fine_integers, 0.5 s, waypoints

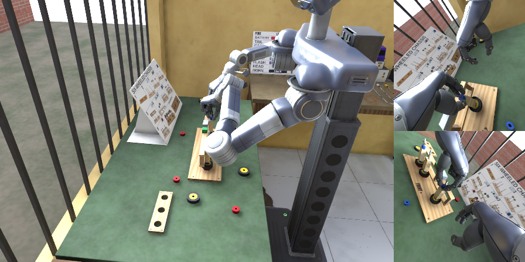R 359 -247 122, 0 0 -100, 82 58 0, 34, tips 15 22 124, 24 71 125, 6 72 126, -10 41 66, -22 39 60. L 380 -107 126, 3 -4 -100, -71 70 -5, 11, tips 15 -32 125, 24 -57 126, 6 -60 125, -10 -42 60, -21 -40 54. Base. Camera 337 1052 776, 8 -84 -53, -99 -10 1
35877,-24685,12189,14410,27888,35,3419,1468,2214,12439,2351,7105,12525,596,7161,12561,-972,4061,6552,-2172,3869,5969,37972,-10715,12591,-12096,28791,-729,1107,1495,-3242,12464,2402,-5725,12561,602,-5973,12524,-1031,-4164,6036,-2124,-4018,5431,0,0,0

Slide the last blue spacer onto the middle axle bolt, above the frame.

35851,-24617,12218,14458,27888,46,3485,1455,2222,12438,2352,7104,12593,595,7165,12558,-974,4068,6529,-2154,3862,5966,37943,-10667,16314,-12140,28776,-749,5598,1486,-762,12465,2404,-8387,12557,605,-8520,12521,-1031,-4164,6237,-2124,-4018,5681,-19,-3,-1
